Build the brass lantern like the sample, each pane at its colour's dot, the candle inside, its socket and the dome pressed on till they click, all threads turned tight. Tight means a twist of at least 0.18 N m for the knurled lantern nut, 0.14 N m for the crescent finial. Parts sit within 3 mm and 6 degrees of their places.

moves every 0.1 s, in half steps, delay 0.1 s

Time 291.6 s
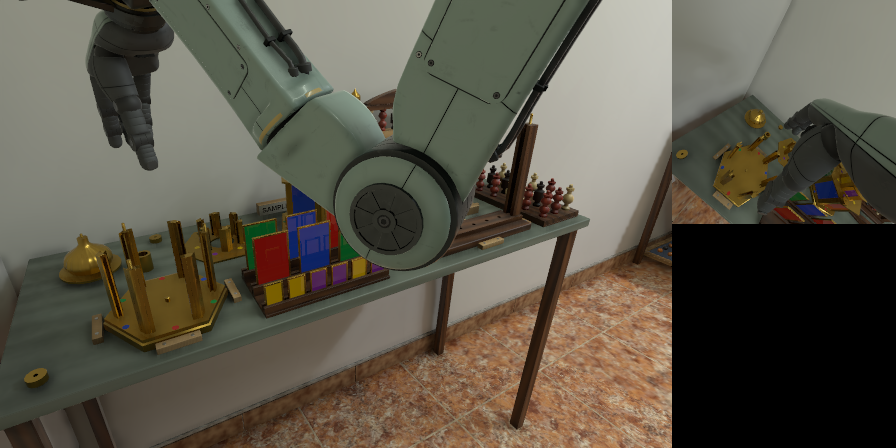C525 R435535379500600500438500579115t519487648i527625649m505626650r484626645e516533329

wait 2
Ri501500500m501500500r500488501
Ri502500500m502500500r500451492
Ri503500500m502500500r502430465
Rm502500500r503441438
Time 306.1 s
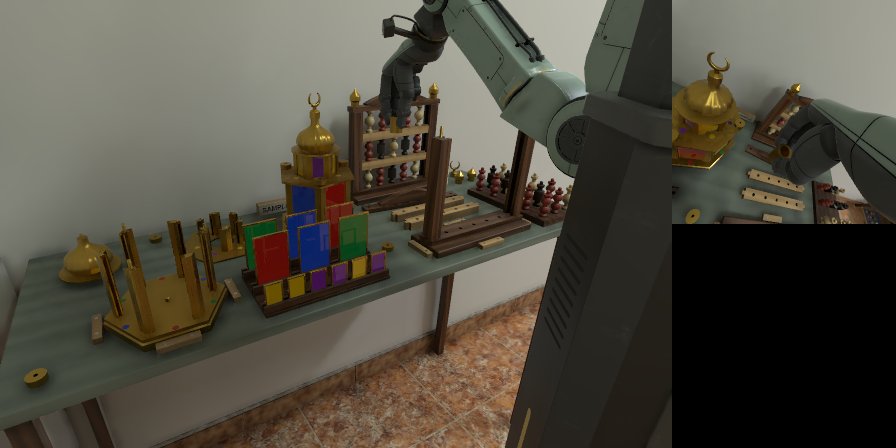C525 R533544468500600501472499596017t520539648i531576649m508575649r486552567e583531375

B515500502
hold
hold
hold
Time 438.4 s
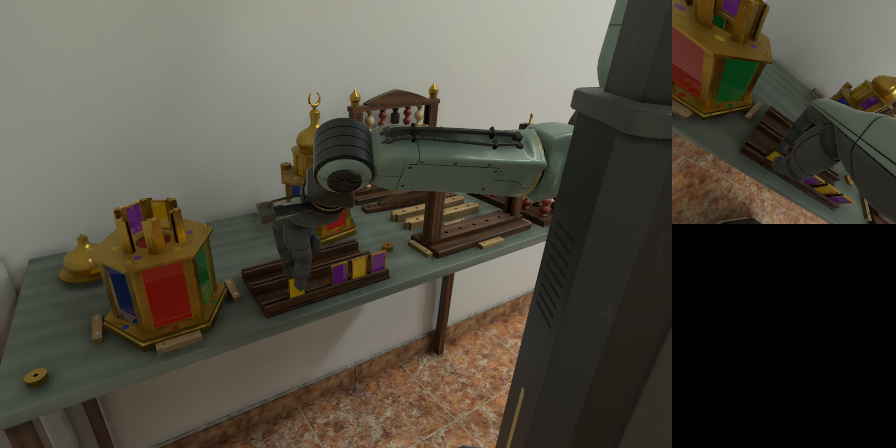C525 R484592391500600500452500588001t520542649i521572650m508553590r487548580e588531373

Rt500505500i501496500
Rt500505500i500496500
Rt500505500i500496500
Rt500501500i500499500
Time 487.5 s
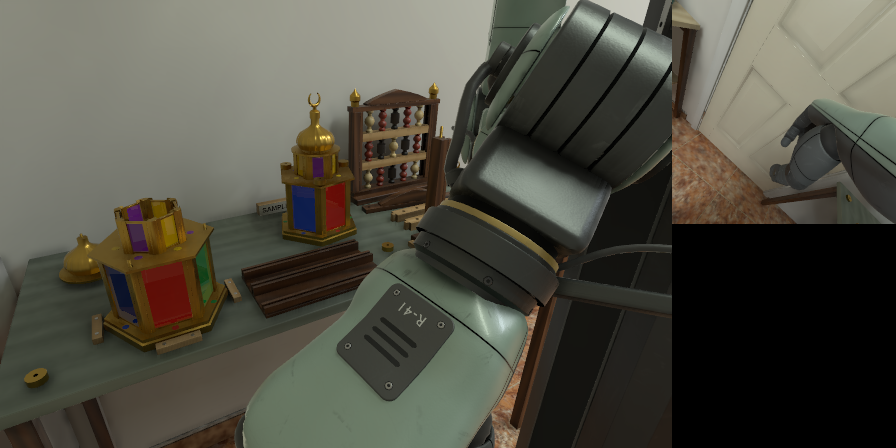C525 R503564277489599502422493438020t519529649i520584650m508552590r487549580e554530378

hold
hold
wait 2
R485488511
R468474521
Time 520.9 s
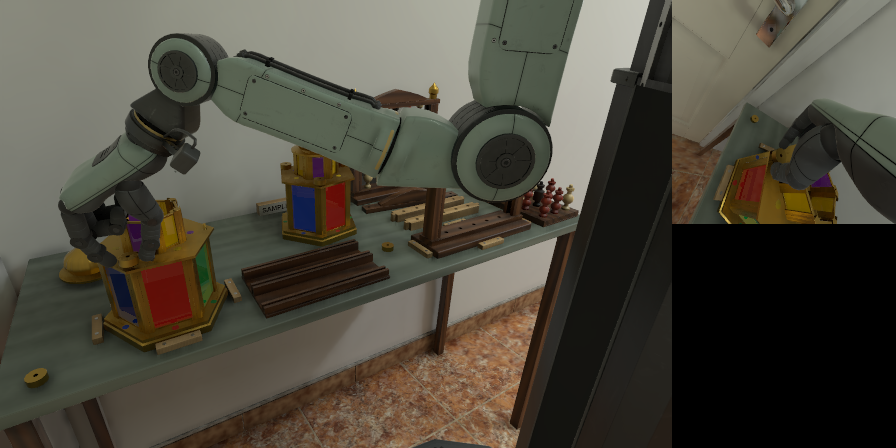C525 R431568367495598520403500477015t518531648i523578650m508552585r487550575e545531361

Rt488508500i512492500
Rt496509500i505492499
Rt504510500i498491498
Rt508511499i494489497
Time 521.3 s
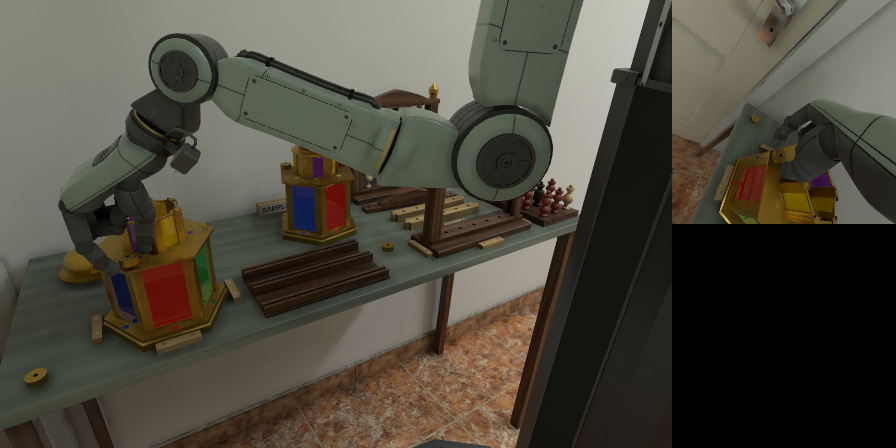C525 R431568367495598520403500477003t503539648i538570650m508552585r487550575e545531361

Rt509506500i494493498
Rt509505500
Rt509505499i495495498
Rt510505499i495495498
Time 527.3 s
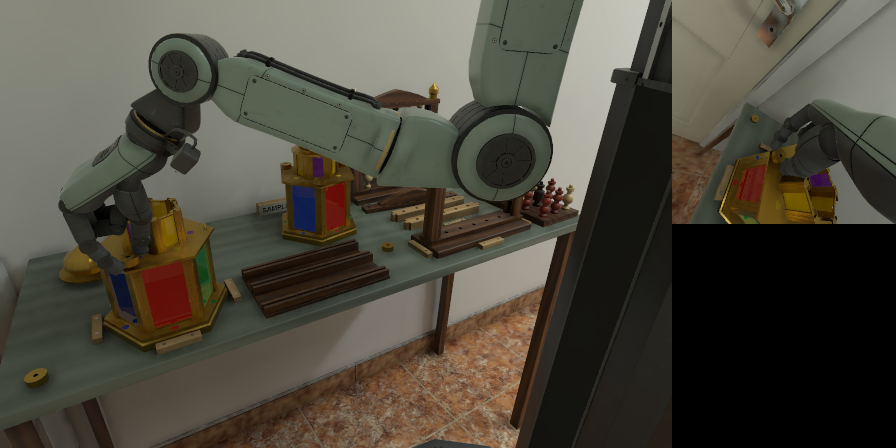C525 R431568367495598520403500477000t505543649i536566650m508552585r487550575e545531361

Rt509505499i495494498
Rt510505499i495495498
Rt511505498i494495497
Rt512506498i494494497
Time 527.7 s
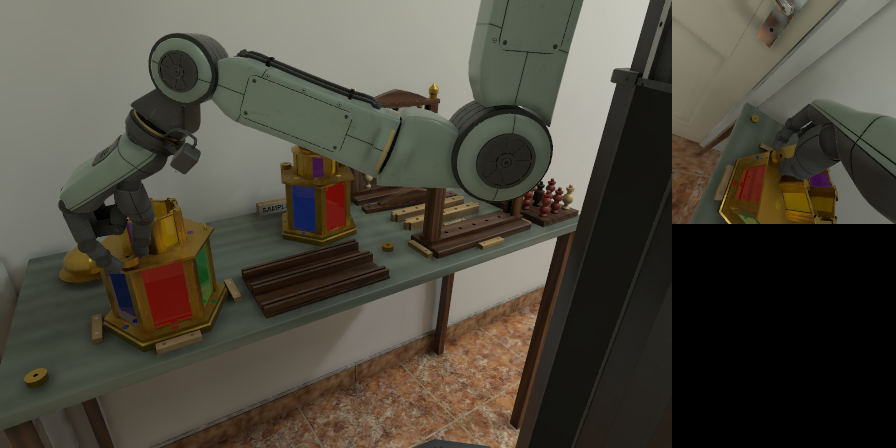C525 R431568367495598520403500477001t507541649i533569650m508552585r487550575e545531361

Rt512507498i493493497
Rt512508498i494492497
Ri495491497
Rt505499500i496500500
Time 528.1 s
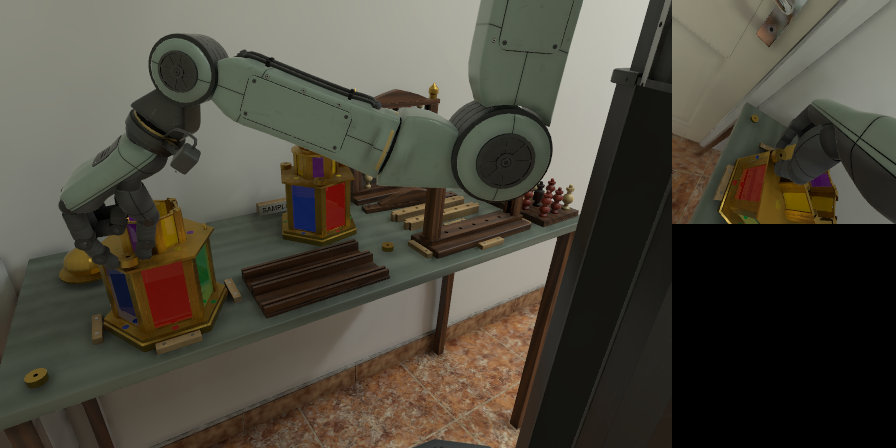C525 R431568367495598520403500477007t515537649i525573651m508552585r487550575e545531361

Rt503497499i498502499
Rt502495499i500504499
Rt499497499i502503499
Rt493499500i508501500
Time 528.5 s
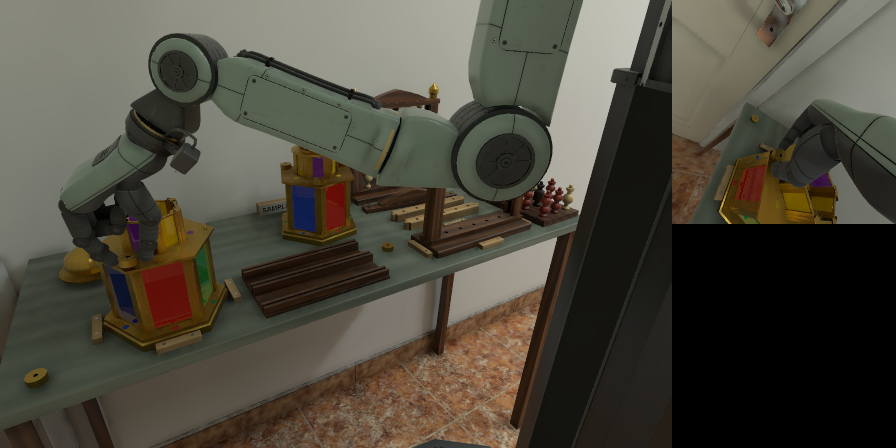C525 R431568367495598520403500477012t519533648i521576650m508552585r487550575e545531361

Rt487504500i513497500
Rt485508500i514493500
Rt490509500i509492500
Rt498509500i501491499
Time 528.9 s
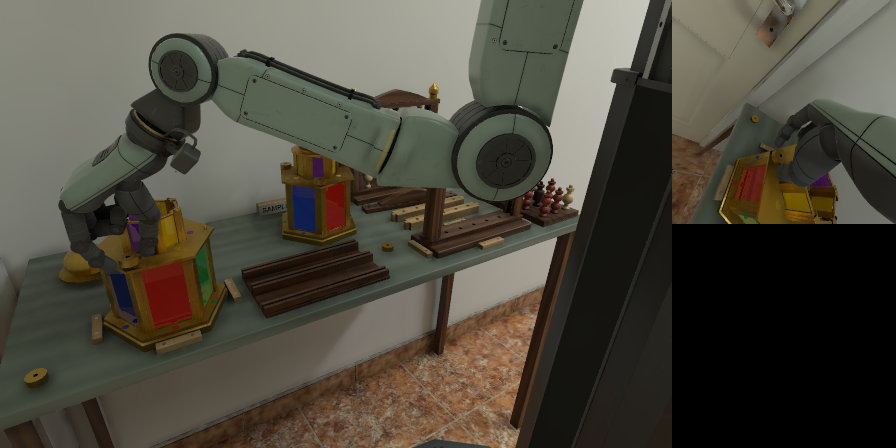C525 R431568367495598520403500477009t506535648i534574650m508552585r487550575e545531361

Rt506510499i496490498
Rt509510499i494490497
Rt509506500i495493498
Rt509505500i495494498
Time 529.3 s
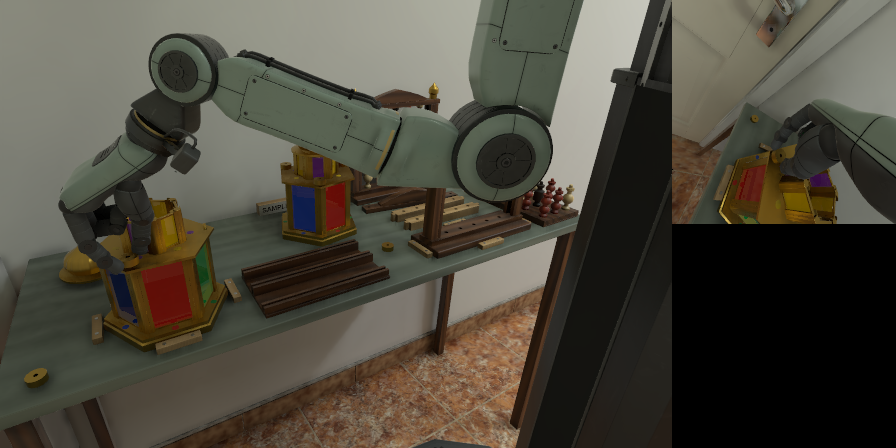C525 R431568367495598520403500477000t505543648i536567650m508552585r487550575e545531361

Rt510504500i495494498
Rt510505499i494494498
Rt512505498i494494497
Rt513506498i494494497
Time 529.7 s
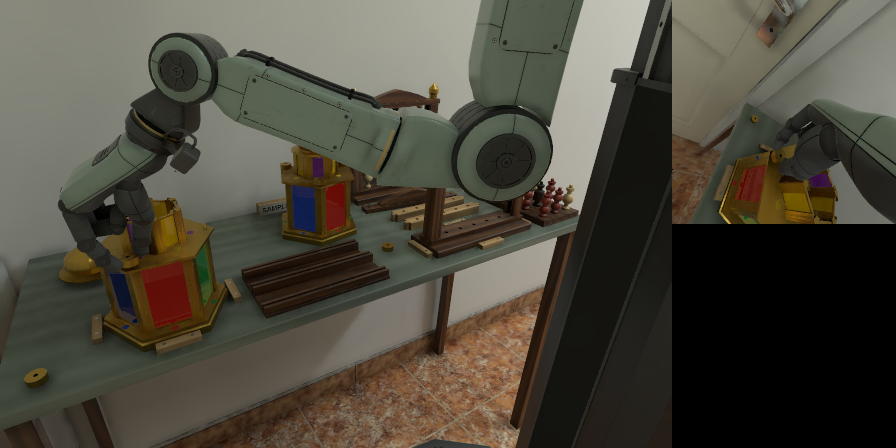C525 R431568367495598520403500477001t507540649i532569651m508552585r487550575e545531361

Rt513507498i494493497
Rt512509498i495491497
hold
Rt505499500i497501499
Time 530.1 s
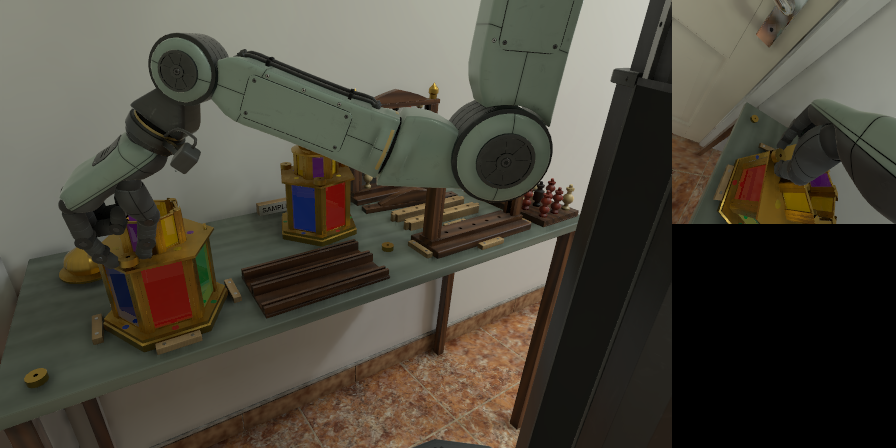C525 R431568367495598520403500477008t515536649i524574651m508552585r487550575e545531361

Rt504496500i499504499
Rt502495499i500504499
Rt496498500i505502500
Rt489502500i511498500
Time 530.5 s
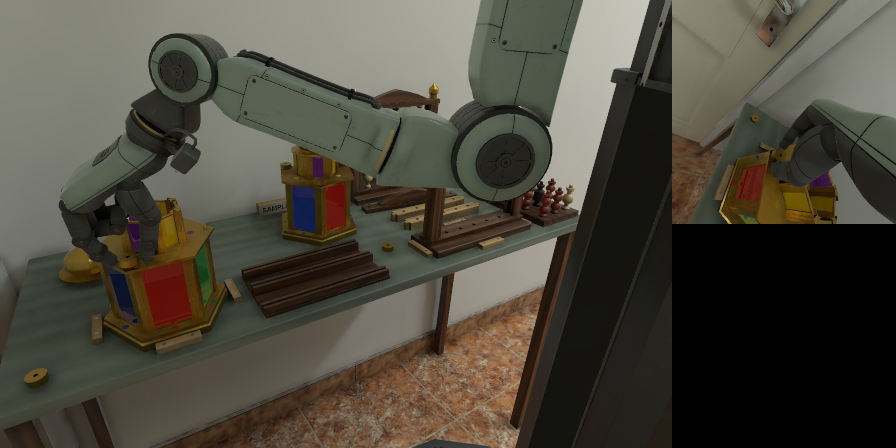C525 R431568367496598520403500477013t519532649i521577650m508552585r487550575e545531361

Rt485507500i514493500
Rt487508500i512492500
Rt495509500i504492500
Rt504510499i498491498
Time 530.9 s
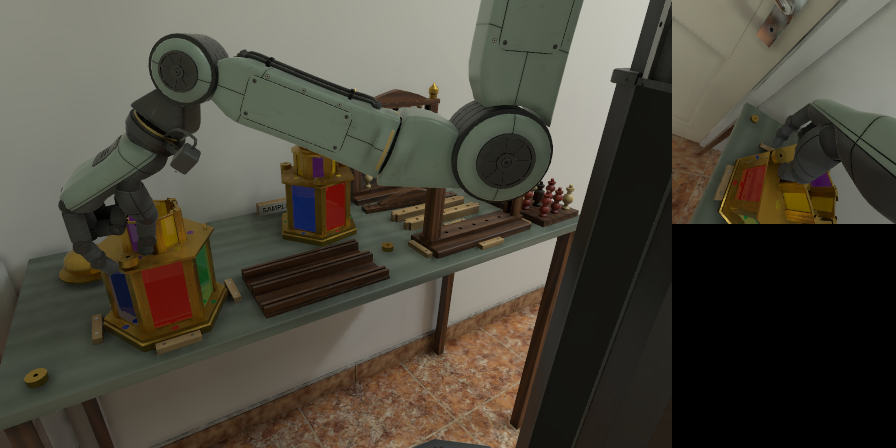C525 R431568367495598520403500477006t504537649i536572650m508552585r487550575e545531361

Rt508511499i494489497
Rt510506500i495492498
Ri495493498
Rt509506499i495493497
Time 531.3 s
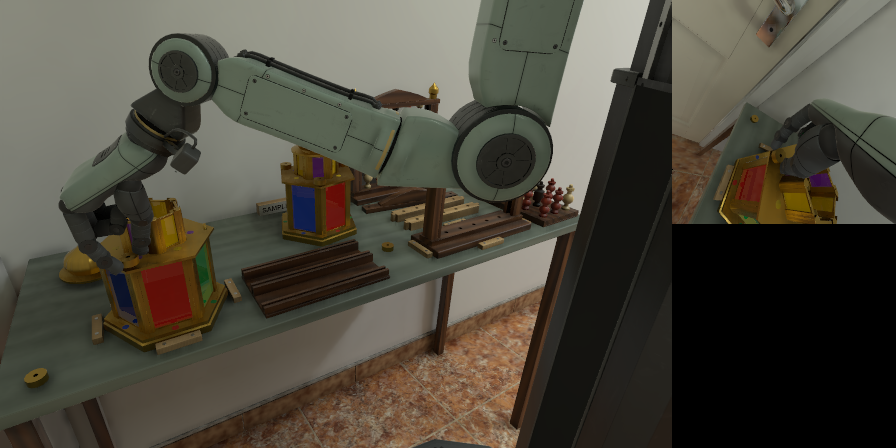C525 R431568367495598520403500477000t505542649i535567650m508552585r487550575e545531361

Rt510505499i494494497
Rt512505498i494494497
Rt513506498i493494497
Rt513507498i493492497
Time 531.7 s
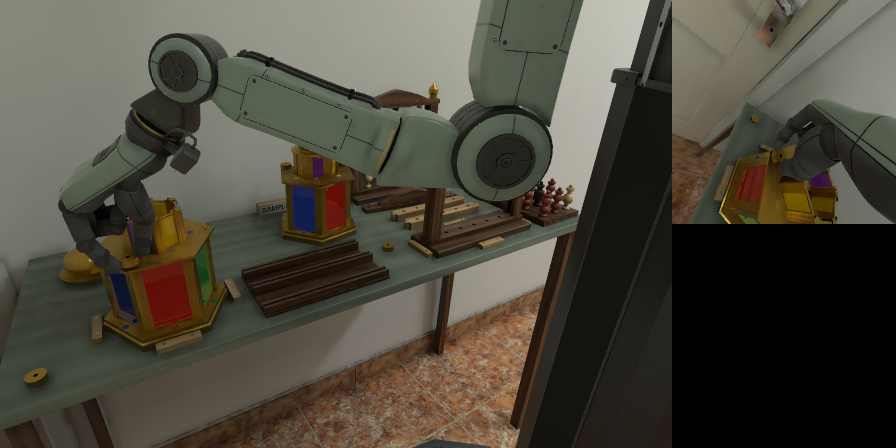C525 R431568367495598520403500477003t508539649i531571651m508552585r487550575e545531361

Rt512509497i494491496
Rt510510497
Rt504499500i497500499
Rt502496500i499502500
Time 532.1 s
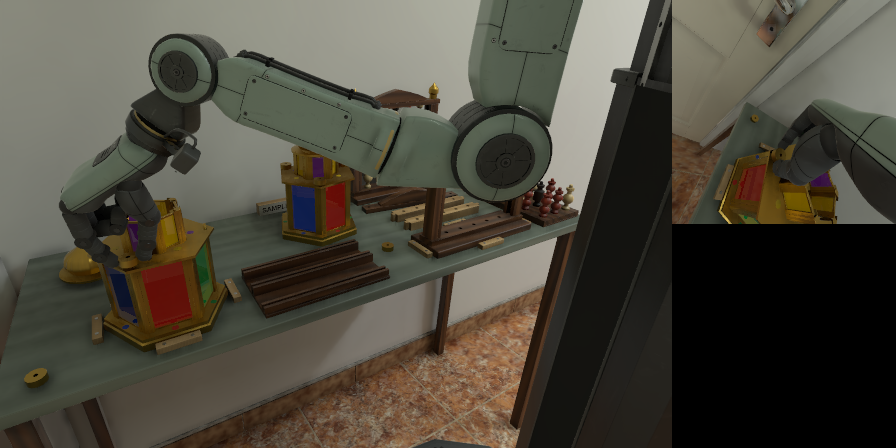C525 R431568367496598520403500477008t518536648i522574650m508552585r487550575e545531361

Rt501495500i500504500
Rt498497500i503503500
Rt491500500i509500500
Rt485505500i513495500
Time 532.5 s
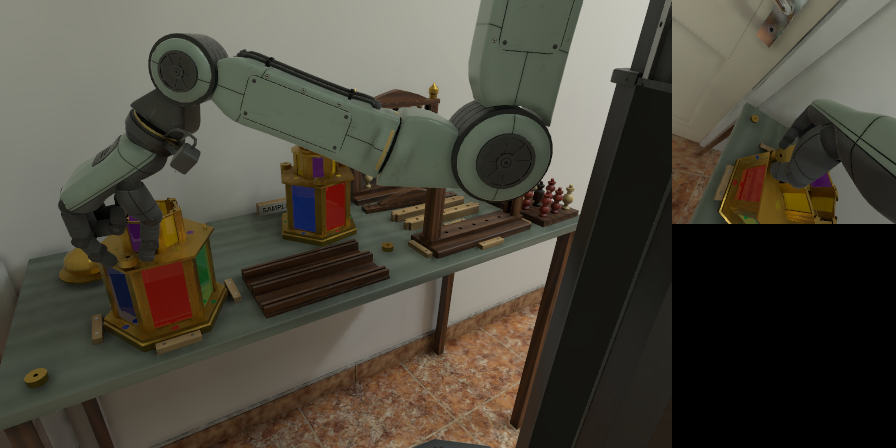C525 R431568367495598520403500477014t519532649i522578650m508552585r487550575e545531361

Rt485508500i513492500
Rt492509500i507492499
Rt501509499i500491498
Rt507510499i495490498
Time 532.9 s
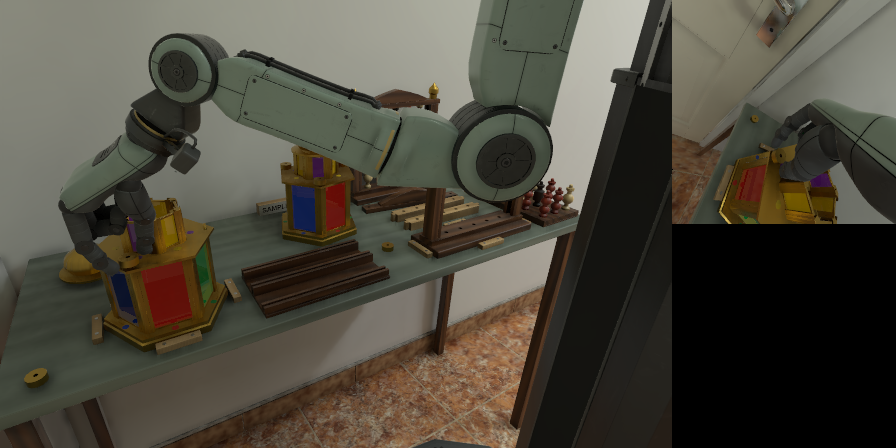C525 R431568367495598520403500477004t503538649i537571650m508552585r487550575e545531361

Rt508510499i494490498
Rt509505500i496494498
Ri496494498
Rt510504499i495495497
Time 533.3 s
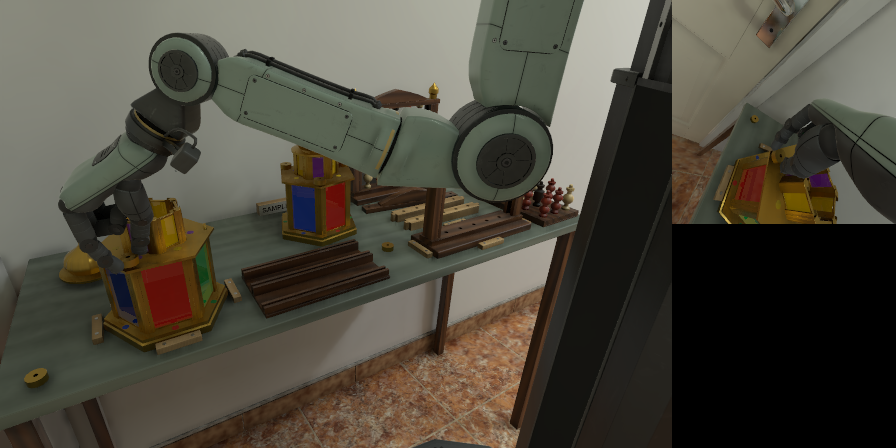C525 R431568367495598520403500477000t505543649i534567650m508552585r487550575e545531361

Rt511505498i494495497
Rt512505498i494494497
Rt512506498i494493497
Rt512507498i494492497
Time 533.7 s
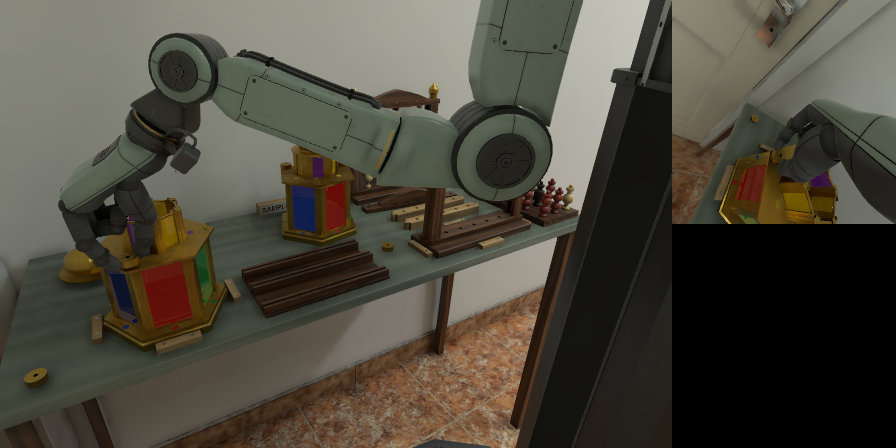C525 R431568367495598520403500477004t510539648i530571650m508552585r487550575e545531361

Ri495491497
Rt509510498i497491497
Rt504498500i498502499
Rt502495500i499505500
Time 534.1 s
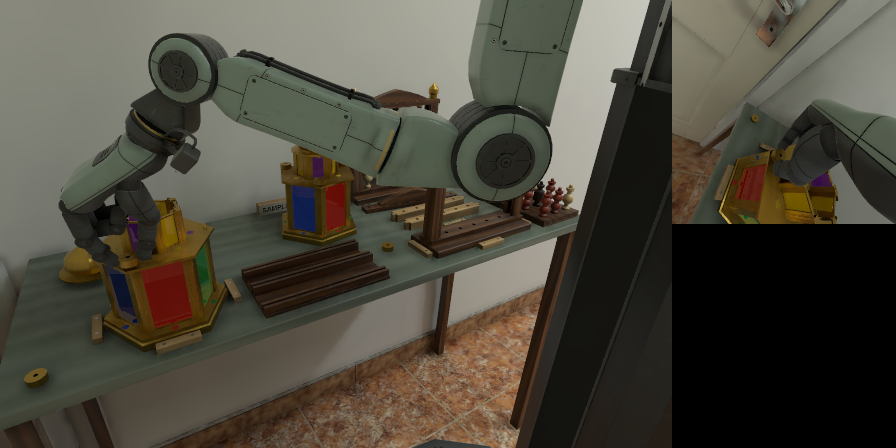C525 R431568367496598520403500477008t517536649i522574651m508552585r487550575e545531361

Rt500495500i501504500
Rt494498500i506502500
Rt488503500i512497500
Rt485507500i514493500
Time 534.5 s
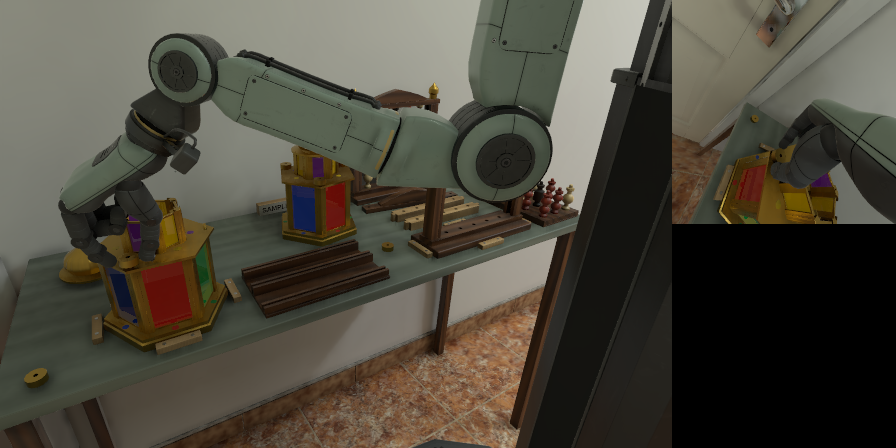C525 R431568367495598520403500477015t517531649i523578650m508552585r487550575e545531361

Rt489509500i510492500
Rt497509500i503492499
Rt505510499i497490498
Rt508510499i494489497
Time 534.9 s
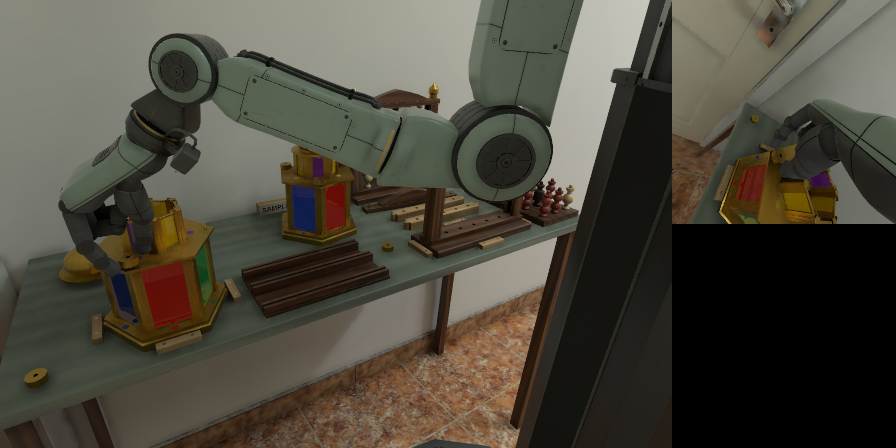C525 R431568367495598520403500477002t503540649i537569650m508552585r487550575e545531361

Rt509506499i495493498
hold
Rt509505499i495494497
Rt510505499i494495497
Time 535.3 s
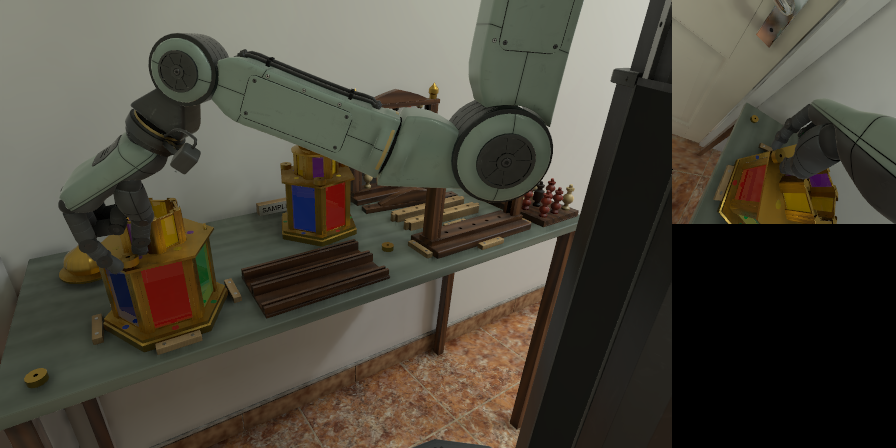C525 R431568367495598520403500477000t506542648i534567650m508552585r487550575e545531361

Rt512505499i494495497
Rt513506498i494494497
Rt513507498i494493497
Rt512508498i495491497
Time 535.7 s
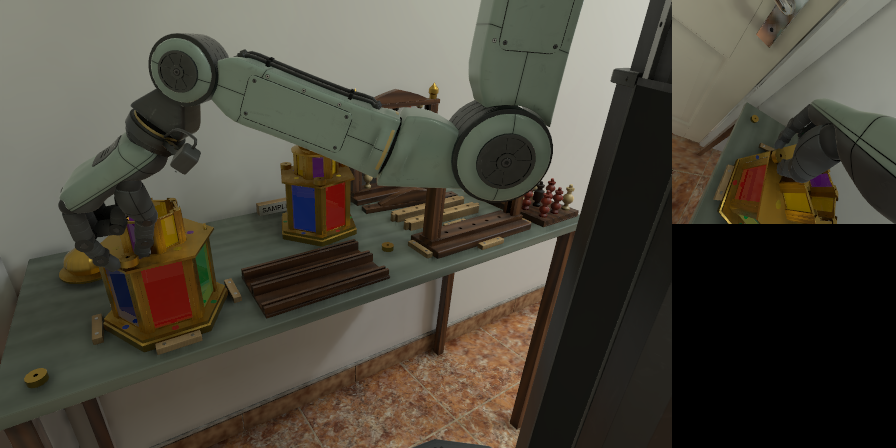C525 R431568367495598520403500477005t510538649i528572650m508552585r487550575e545531361

Rt510509497i496490497
Rt505499500i497500500
Rt504496500i499503500
Rt502496500i500504499
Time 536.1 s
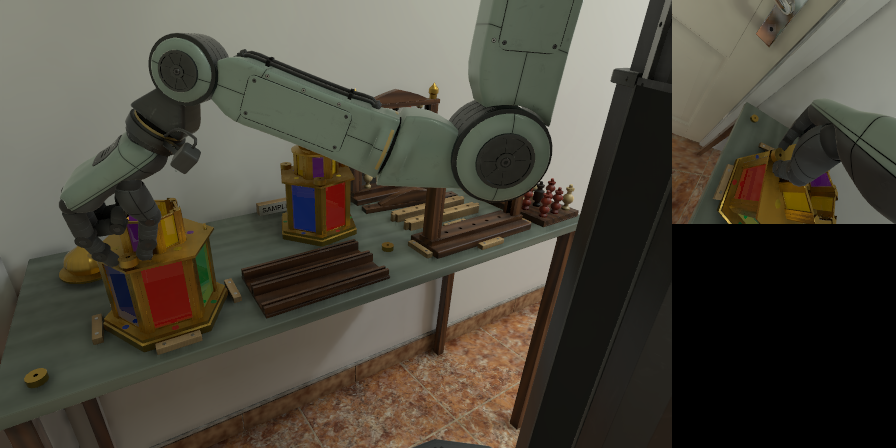C525 R431568367496598520403500477009t517535649i521575651m508552585r487550575e545531361

Rt497498500i504502499
Rt490501500i510499500
Rt485506500i514495500
Rt487508500i513492500
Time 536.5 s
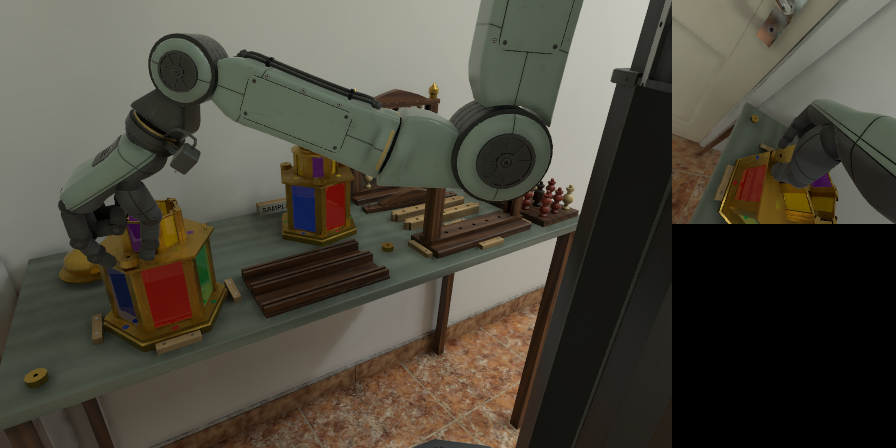C525 R431568367495598520403500477014t515532649i526577650m508552585r487550575e545531361

Rt494509499i506492499
Rt502509500i498491499
Rt507510499i494490498
Rt510507500
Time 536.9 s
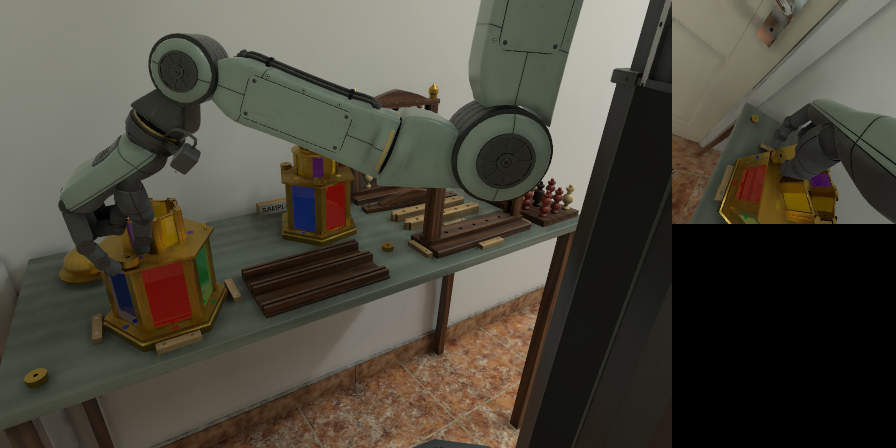C525 R431568367495598520403500477000t503541648i537568650m508552585r487550575e545531361

Ri496493498
Rt509505499i495493497
Rt510505499i494494497
Rt511505498i494494496
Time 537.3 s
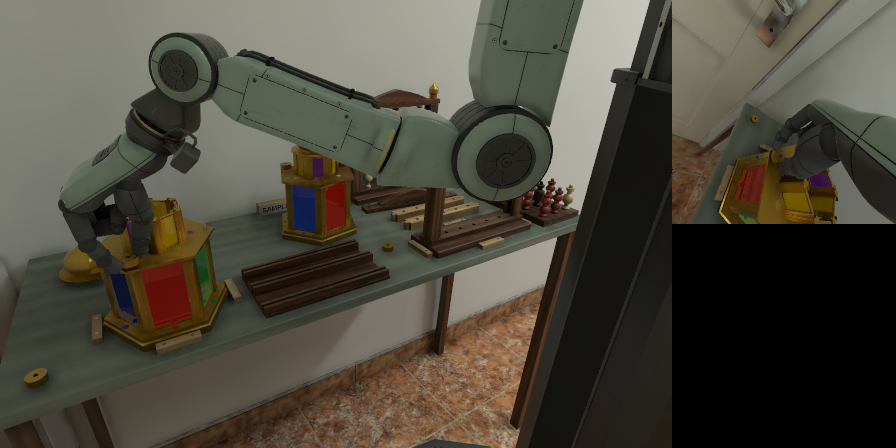C525 R431568367495598520403500477000t506541649i533569651m508552585r487550575e545531361

Rt513506498i494493497
Rt513507498i494493497
Rt513508498i494491497
Ri495490497
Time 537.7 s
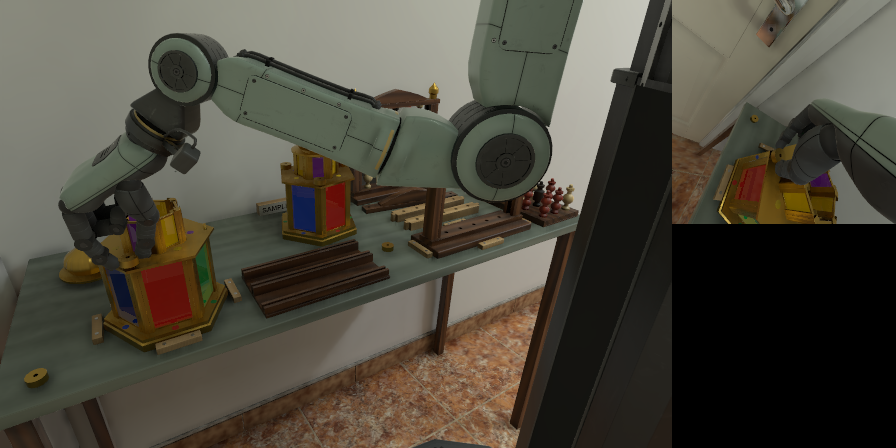C525 R431568367495598520403500477007t514537649i526574651m508552585r487550575e545531361

Rt505499500i496500499
Rt503497500i499502499
Rt502495500i500504499
Rt499496500i502503500
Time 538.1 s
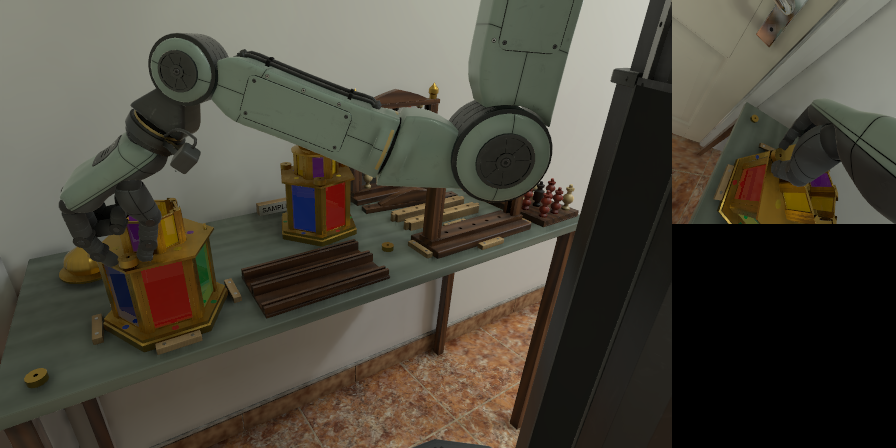C525 R431568367496598520403500477011t519534649i521576650m508552585r487550575e545531361

Rt492499500i507501500
Rt486504500i513496500
Rt485508500i514492500
Rt491509500i509492500
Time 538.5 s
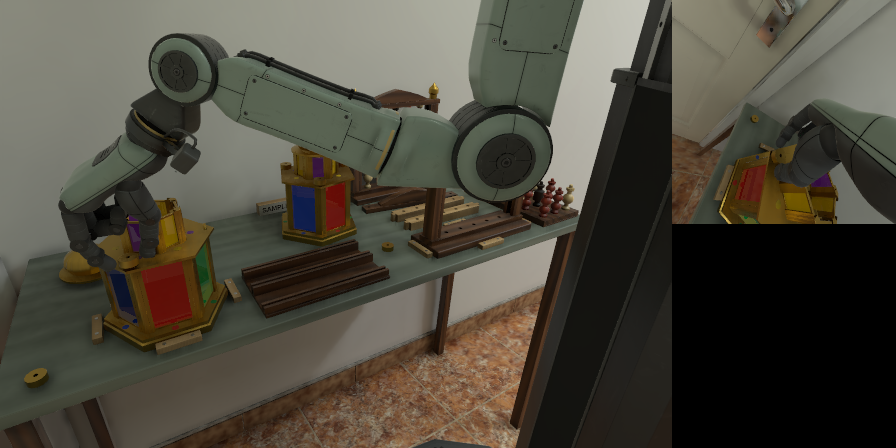C525 R431568367495598520403500477011t509533649i532576650m508552585r487550575e545531361

Rt499509499i501491499
Rt506510499i496490498
Rt508510499i494490497
Rt508505500i495494498
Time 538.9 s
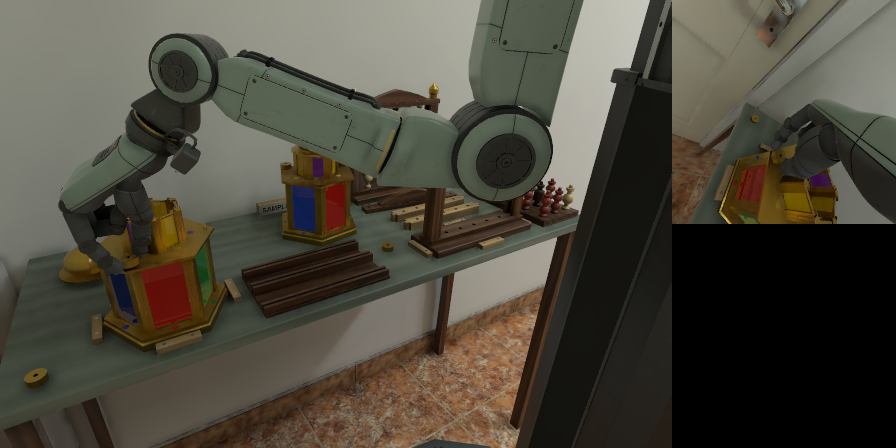C525 R431568367495598520403500477000t505543648i536566650m508552585r487550575e545531361

Rt508505500
Rt510504499i495495498
Rt511505498i495495497
Rt512505498i494494497
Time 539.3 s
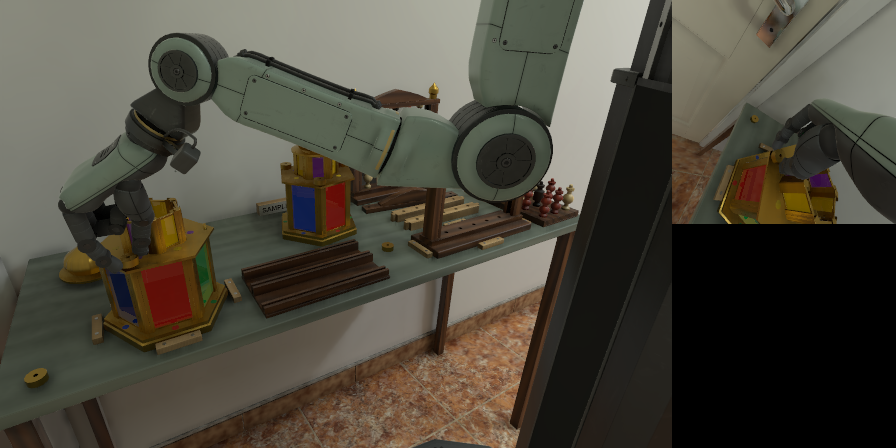C525 R431568367495598520403500477001t507541649i532569650m508552585r487550575e545531361

Rt512506498i494493497
Rt512507498i494492497
Rt511508498i495492497
Ri496491497
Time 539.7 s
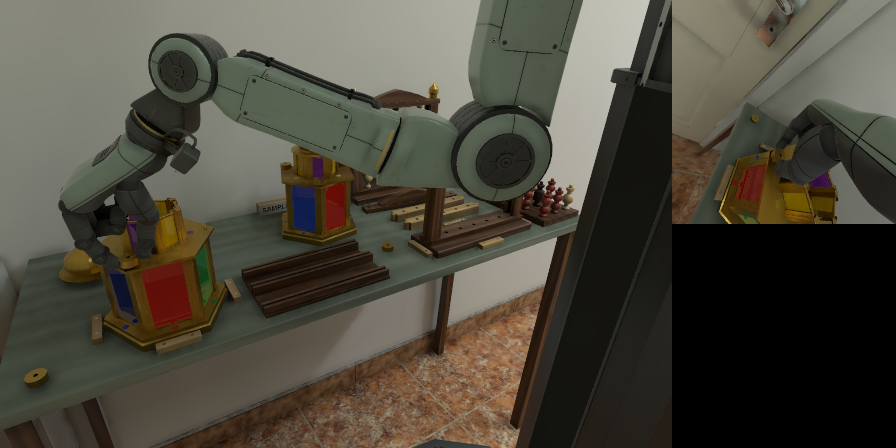C525 R431568367495598520403500477007t514537648i525573651m508552585r487550575e545531361

Rt504498500i497501500
Rt503495500i499504500
Rt501495500
Rt495498500i505502500
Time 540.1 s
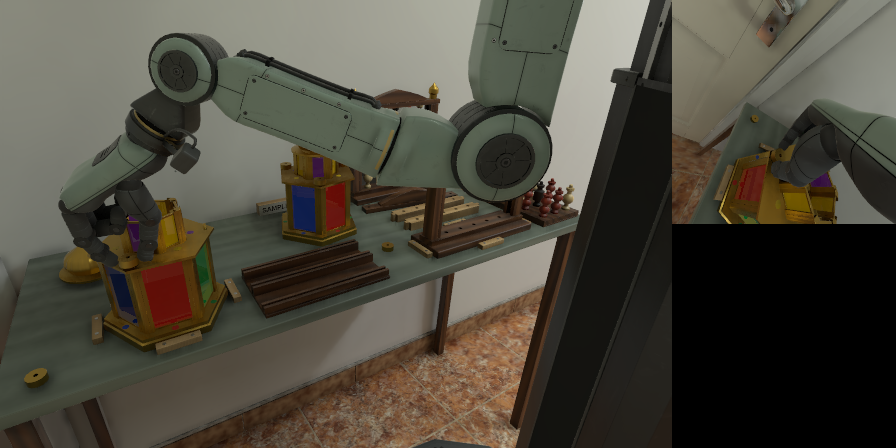C525 R431568367495598520403500477012t519533649i521576651m508552585r487550575e545531361

Rt489502500i511499500
Rt485507500i514494500
Rt488508500i512492500
Rt495509500i504492499
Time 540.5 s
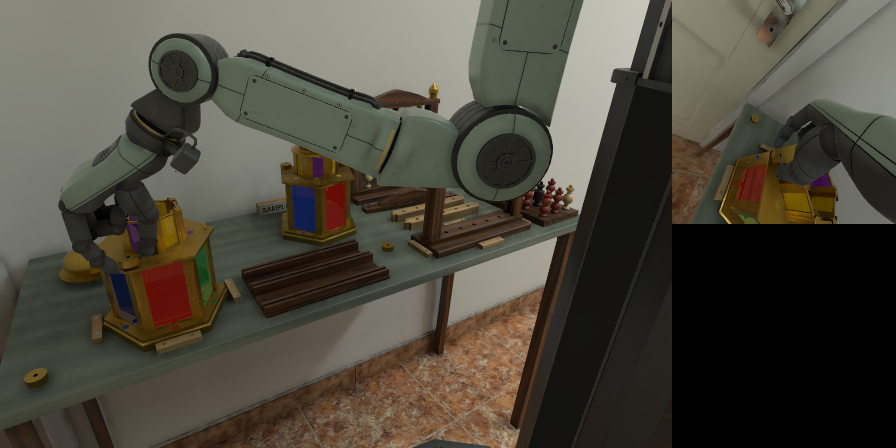C525 R431568367495598520403500477009t506535649i535574651m508552585r487550575e545531361

Rt504510499i498491498
Rt508511499i494490497
Rt509506500
Ri495494498
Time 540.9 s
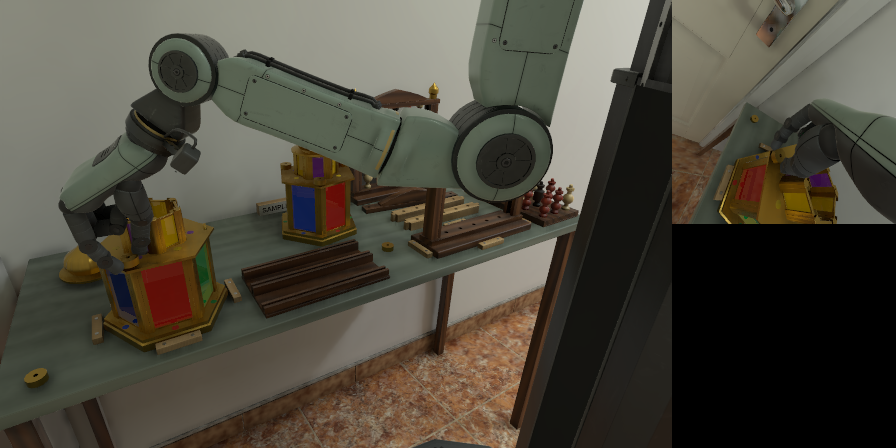C525 R431568367495598520403500477000t505543649i535567650m508552585r487550575e545531361

Rt509505499
Rt510504498i494494497
Rt512505498i494495497
Rt512505498i493494497
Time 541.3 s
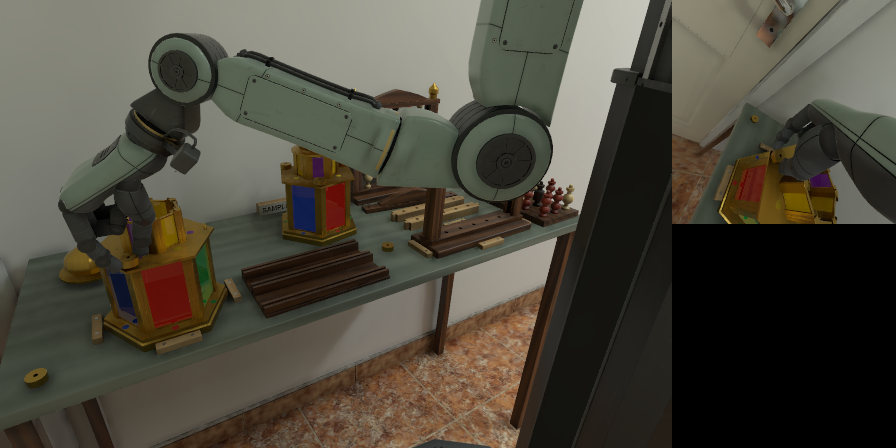C525 R431568367495598520403500477002t508540648i531570650m508552585r487550575e545531361

Rt512507498i494493497
Rt512508498i495492497
Rt511509498i496491497
Rt506499500i497500499
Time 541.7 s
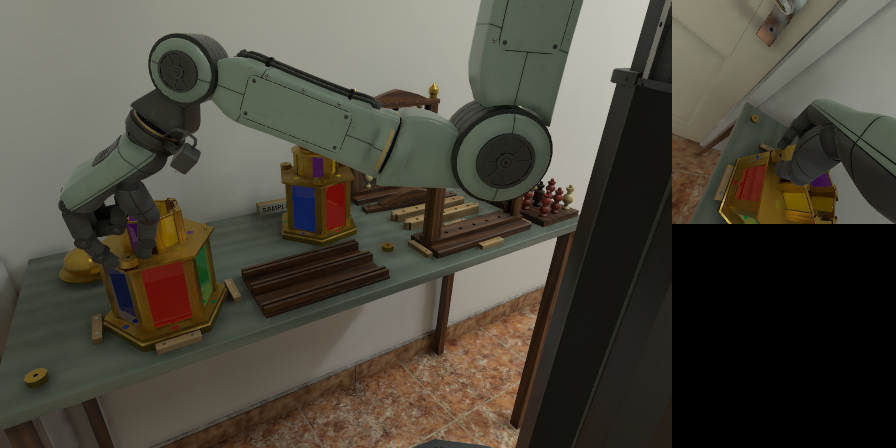C525 R431568367495598520403500477008t515536649i523574651m508552585r487550575e545531361

Rt504497500i498503500
Rt503495500i500504500
Rt498497500i503503500
Rt491500500i509500500
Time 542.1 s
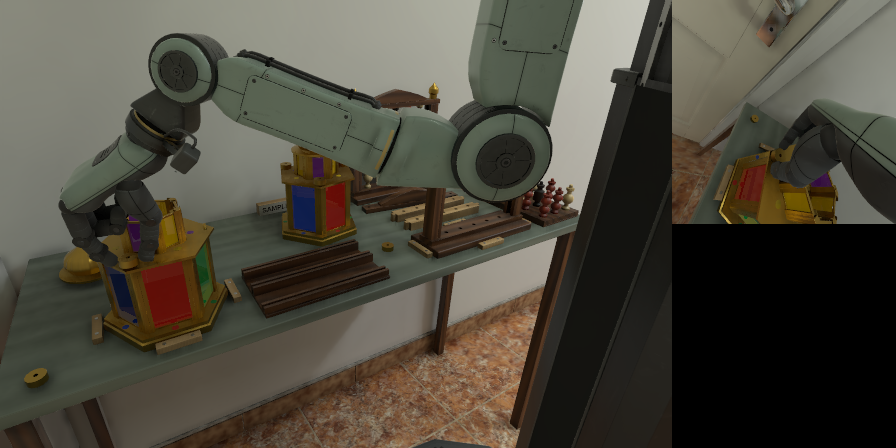C525 R431568367495598520403500477014t519532649i521577650m508552585r487550575e545531361

Rt486505500i514495500
Rt486509500i514492500
Rt492509499i507492499
Rt501509499i500491498
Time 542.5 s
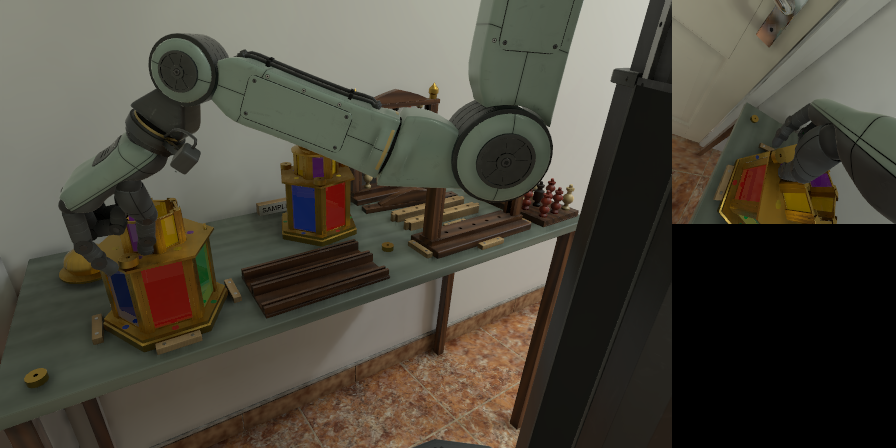C525 R431568367495598520403500477006t504537649i537572651m508552585r487550575e545531361

Rt507510499i495490497
Rt509510499i494490497
Rt509506500i495493498
Rt509505500i495494498
Rt510505499i495494497
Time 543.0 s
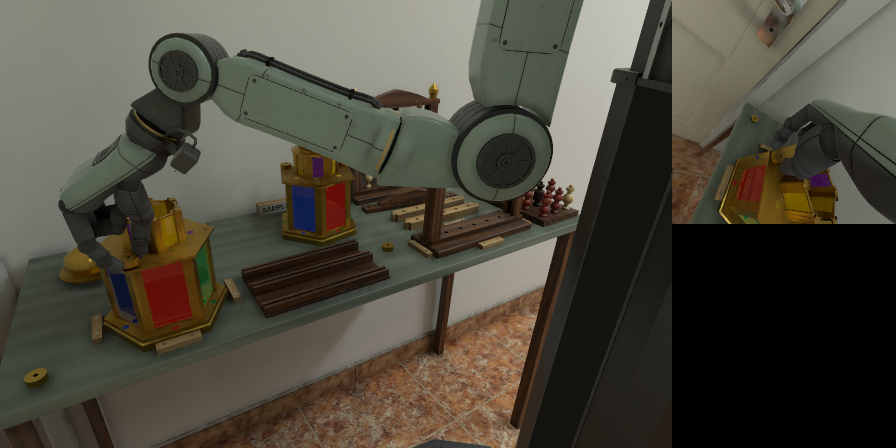C525 R431568367495598520403500477000t506543648i535567650m508552585r487550575e545531361

Rt511504499i494494497
Rt512505498i493494497
Rt513506498i493493497
Rt513507498i494492497
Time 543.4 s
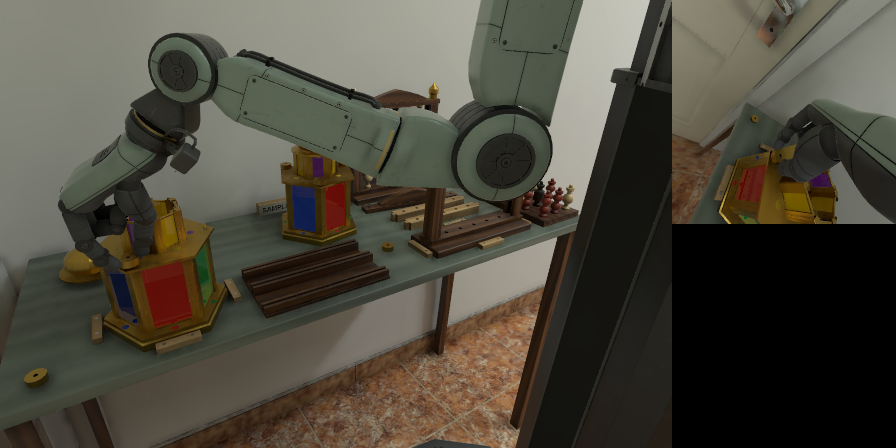C525 R431568367495598520403500477004t509539648i530571650m508552585r487550575e545531361

Rt512508498i495491497
hold
Rt504497500i498501499
Rt502495500i500504499
